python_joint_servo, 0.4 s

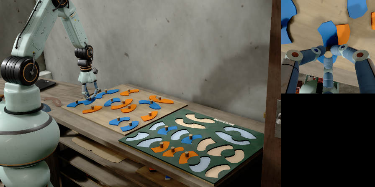R joints -16 33 119 -3 23 118, 406 122 81, 1 0 -100, -15 -99 0, 12, tips 0 -13 146, 12 7 146, -12 7 147. Torso joints 313. Base. Camera -696 -1478 817, 63 69 -36, 72 -69 -6
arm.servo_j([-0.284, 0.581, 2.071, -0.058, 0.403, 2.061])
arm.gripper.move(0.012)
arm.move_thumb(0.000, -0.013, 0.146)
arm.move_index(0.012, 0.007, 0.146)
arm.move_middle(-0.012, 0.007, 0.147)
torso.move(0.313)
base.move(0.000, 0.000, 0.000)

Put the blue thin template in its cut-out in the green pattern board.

arm.servo_j([-0.062, 0.571, 2.073, -0.012, 0.410, 1.152])
arm.gripper.move(0.000)
arm.move_thumb(0.000, -0.003, 0.141)
arm.move_index(-0.001, 0.000, 0.139)
arm.move_middle(0.002, -0.002, 0.139)
